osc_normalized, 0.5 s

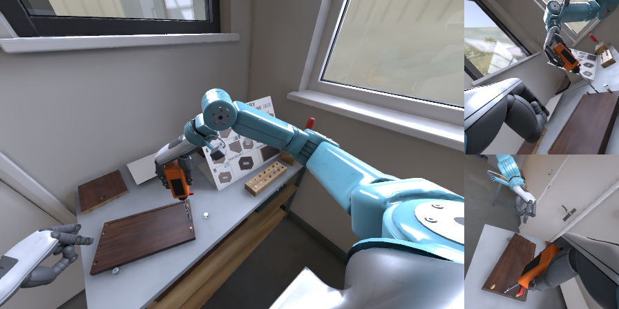R 473 -86 986, -1 10 -100, 51 86 8, 37, tips 10 17 127, 22 68 129, 3 70 131. L 465 131 938, 40 -40 -82, -58 58 -57, 0, tips 21 -44 80, 17 -48 125, 6 -43 74. Base. Head -35 39. Camera 167 -49 1301, 63 -45 -63, -58 -82 0

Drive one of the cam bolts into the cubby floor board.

[0.000, -0.002, -0.034, 0.000, 0.000, 0.000, 0.55, 0.000, 0.000, 0.000, 0.000, 0.000, 0.000, 0.000, 0.000, 0.000, 0.000, 0.000, 0.000, 0.000, 0.000, 0.000, 1.00, 0.000, 0.000, 0.000, 0.000, 0.000, 0.000, 0.000, 0.000, 0.000, 0.000, 0.000, 0.000, 0.000, 0.000]
